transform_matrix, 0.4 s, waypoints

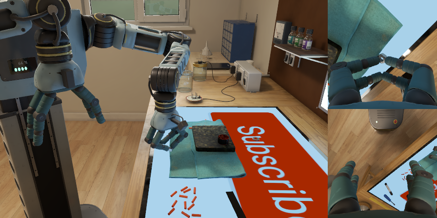R 403 -49 219, 0 0 -100, 0 100 0, 112, tips 19 -66 131, 19 66 131, -19 66 131, -19 -66 131. L 401 230 37, 1 0 -100, -14 -99 0, 8, tips 19 12 108, 19 -12 108, -19 -7 108, -19 6 108. Camera 877 -216 449, -68 62 -39, 68 73 -1
right matrix: -1.000 -0.001 -0.002 0.403 -0.001 1.000 -0.001 -0.049 0.002 -0.001 -1.000 0.219; gripper: 0.112; thumb: 0.019 -0.066 0.131; index: 0.019 0.066 0.131; middle: -0.019 0.066 0.131; ring: -0.019 -0.066 0.131
left matrix: 0.989 -0.145 0.007 0.401 -0.145 -0.989 0.001 0.230 0.006 -0.002 -1.000 0.037; gripper: 0.008; thumb: 0.019 0.012 0.108; index: 0.019 -0.012 0.108; middle: -0.019 -0.007 0.108; ring: -0.019 0.006 0.108

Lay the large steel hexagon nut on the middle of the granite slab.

right matrix: -1.000 -0.001 -0.001 0.403 -0.001 1.000 -0.002 -0.049 0.001 -0.002 -1.000 0.219
left matrix: 0.989 -0.145 -0.002 0.402 -0.145 -0.989 -0.002 0.337 -0.002 0.002 -1.000 0.050; gripper: 0.000; thumb: 0.019 0.011 0.107; index: 0.019 -0.008 0.106; middle: -0.019 -0.003 0.106; ring: -0.019 0.002 0.106
